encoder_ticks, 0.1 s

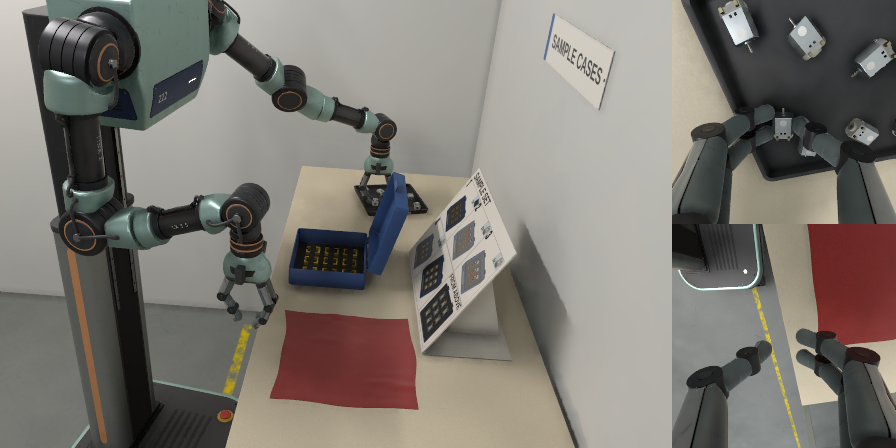R joints -9 0 120 0 -111 0, 355 -235 127, 0 0 -100, 100 1 0, 23, tips 0 -21 145, 12 20 147, -12 20 147. L joints 33 33 30 30 -70 156, 484 574 23, 0 0 -100, 99 11 0, 17, tips 0 16 146, 12 -17 147, -12 -17 147. Torso joints 848. Base. Camera 686 -1131 845, -16 87 -47, 98 21 5
1942,2045,3418,2046,784,2043,23,0,-21,145,12,20,147,-12,20,147,2419,2429,2395,2384,1248,3821,17,0,16,146,12,-17,147,-12,-17,147,848,0,0,2048

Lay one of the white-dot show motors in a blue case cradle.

1941,2045,3418,2046,784,2043,23,0,-21,146,12,20,147,-12,20,147,2373,2447,2501,2406,1190,3837,2,0,10,142,12,-11,145,-12,-11,145,848,0,0,2048
